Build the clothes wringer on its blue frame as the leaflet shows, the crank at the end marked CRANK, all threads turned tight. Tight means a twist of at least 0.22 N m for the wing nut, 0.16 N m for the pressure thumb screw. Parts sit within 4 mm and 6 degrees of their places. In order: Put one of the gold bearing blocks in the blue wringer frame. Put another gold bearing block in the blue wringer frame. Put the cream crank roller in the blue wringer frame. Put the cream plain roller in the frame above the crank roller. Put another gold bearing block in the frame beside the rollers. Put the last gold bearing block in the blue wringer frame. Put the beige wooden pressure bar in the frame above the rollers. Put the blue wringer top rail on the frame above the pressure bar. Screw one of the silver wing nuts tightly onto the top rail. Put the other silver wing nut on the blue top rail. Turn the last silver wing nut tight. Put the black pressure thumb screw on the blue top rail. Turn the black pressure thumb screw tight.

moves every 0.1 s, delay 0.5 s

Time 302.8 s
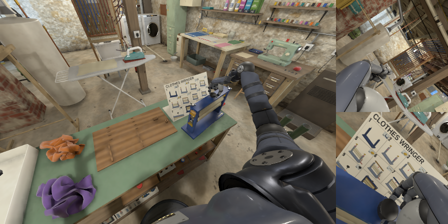C546 R574611397501600500457501590020t514522624i516570625m506544568r491540560l479540555e601597307 L385574275536483592593503464096t515512623i521394624m504394625r487393622l472396602e438630176 E474546

R498499500499534499500
Rt517521495m500501499r499501499l500501499
hold
Rt519521495r500502499
R499500500500500500500
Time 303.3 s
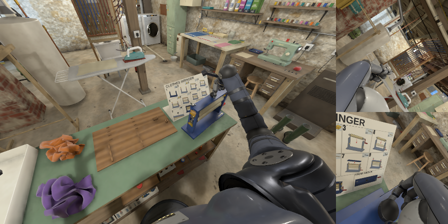C546 R574611397499600501554500584018t505523623i517569625m506544564r491541557l479541552e589602313 L385574275536483592593503464096t515512623i521394624m504394625r487393622l472396602e438630176 E474546

Rt520521495
hold
hold
hold
hold
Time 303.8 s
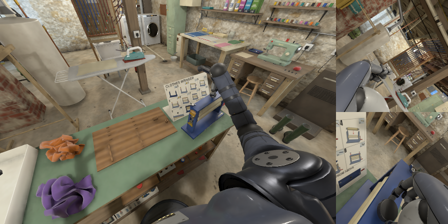C546 R574610397500600501569499573018t506524623i517569625m506545563r490542556l478542551e587602315 L385574275536483592593503464096t515512623i521394624m504394625r487393622l472396602e438630177 E474546

R495500503t512516496i500487496
R494500504498501500500t505505499i500496499
Rt500499500i500501500
R494500503t501498500i501502500
Rt501497500i501503500
R498499501t501500500i501499500
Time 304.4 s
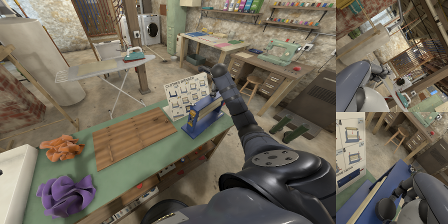C546 R575610397500600501569499573018t510523624i516569625m506545563r490543556l478542551e587602315 L385574275536483592593503464096t515512623i521394624m504394625r487393622l472396602e438630177 E474546

R501489499t501495500i500504500m500500501r500499501l500500501
R502478498t503492500i500509500m500499505r500498504l500498504 L501499500
R503474497503495501500t504492500i499509500m500499506l500499503
R503477496506490501500m500500506r500499507l500499504
R504486494508486502500t502498500m500500506r500499505 L500500500
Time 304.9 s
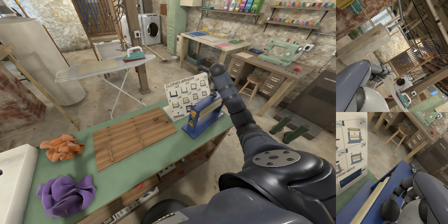C546 R574610397500600500569500572024t509520624i516573625m506545563r490543556l478542551e587601316 L385574275536483592593503464096t515512623i521394624m504394625r487393622l472396602e439630176 E474546

R505494494508484502500t502500500m500500505r500500504l501498504
R505500494509484502500m500499504r500500502
R504503494509484502500t501500501r500500502l501499503
R504505494509484502500m500500501
R503506494509484502500 L499500499
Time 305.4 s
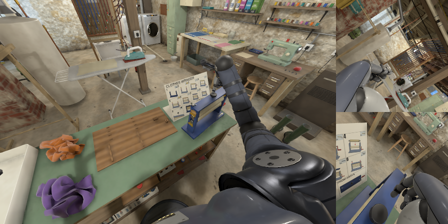C546 R575599396498600507560495580035t514512624i515581625m506544570r490541563l478541555e591600314 L385574275536483592593503464096t515512623i521394624m504394625r487393622l472396602e439630177 E474546

R504507494509484502500r500500501l500500501
R505507493509484501500
R506506493509484501500
R507506492508484501500
R508506491508484501500
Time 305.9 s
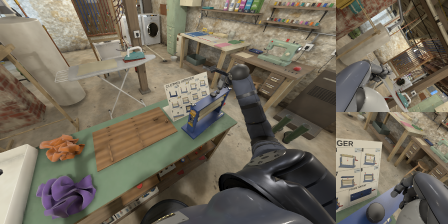C546 R577601394490597522533482593035t515512625i515581625m506543574r490540566l479539559e598607300 L385574275536483592593503464096t515512623i521394624m504394625r487393622l472396602e438630176 E474546

R509506490509484501500
R511505486508483501500 L501500500
R514502482508483501500
R517497478507483502500 L500500500
R519493477505483502500
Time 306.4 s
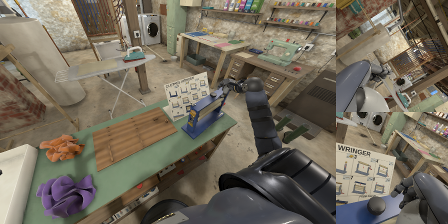C546 R580604390480592533505468594035t515512625i515581625m506544574r490540566l479539560e601613286 L385574275536483592593503464096t515512623i521394624m504394625r487393622l472396602e438630176 E474546

R518489480503482502500
R516487484503482503500
R513488487502484503500
R511490490501487502500
R506494495501492501500
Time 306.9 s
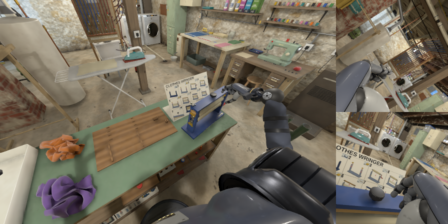C546 R588603380467587537477455586035t515512625i515581625m506544574r490540566l479539560e604614275 L385574275536483592593503464096t515512623i521394624m504394625r487393622l472396602e438630177 E474546

hold
R500500500
hold
hold
hold
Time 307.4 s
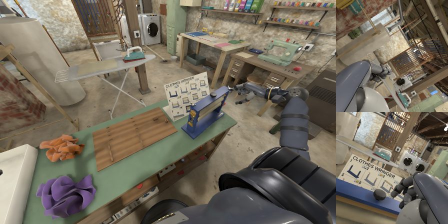C546 R594598373454584530458450576035t515512625i515581625m506544574r490540566l479539560e608610277 L385574275536483592593503464096t515512623i521394624m504394625r487393622l472396602e438630176 E474546

R500499499
R500498497
hold
hold
hold
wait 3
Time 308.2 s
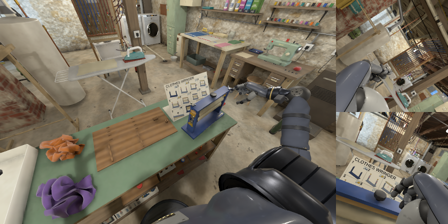C546 R594597373454584530458450576035t515512625i515581625m506544574r490540566l479539560e608610277 L385574275536483592593503464096t515512623i521394624m504394625r487393622l472396602e439630176 E474546

hold
hold
hold
hold
hold
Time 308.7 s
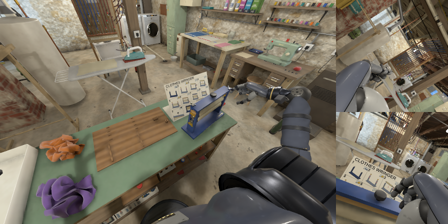C546 R594597373454584530458450576035t515512625i515581625m506544574r490540566l479539560e608610277 L385574275536483592593503464096t515512623i521394624m504394625r487393622l472396602e439630176 E474546

hold
hold
hold
hold
hold
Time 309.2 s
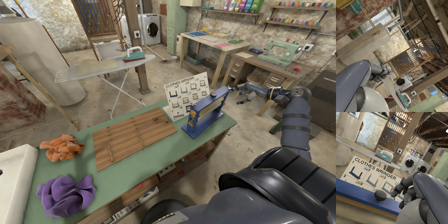C546 R594597373454584530458450576035t515512625i515581625m506544574r490540566l479539560e608610277 L385574275536483592593503464096t515512623i521394624m504394625r487393622l472396602e439630176 E474546

done
